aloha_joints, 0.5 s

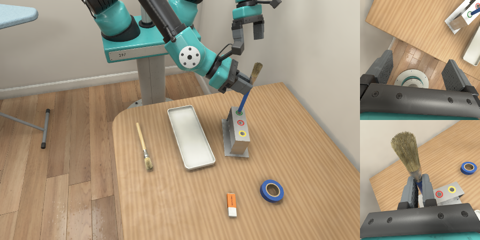R joints -18 50 91 112 26 33, 682 145 980, 53 77 -35, 82 -57 0, 12. L joints 3 11 129 101 -19 80, 465 277 989, 54 7 -84, 26 -96 9, 94. Camera 1055 -198 1390, -58 23 -78, 31 95 5
[0.052, 0.191, 2.258, 1.765, -0.335, 1.399, 1.00, -0.314, 0.879, 1.585, 1.956, 0.455, 0.569, 0.13]

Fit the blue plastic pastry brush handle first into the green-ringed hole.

[0.052, 0.191, 2.257, 1.765, -0.335, 1.399, 1.00, -0.298, 0.908, 1.592, 2.001, 0.479, 0.503, 0.00]
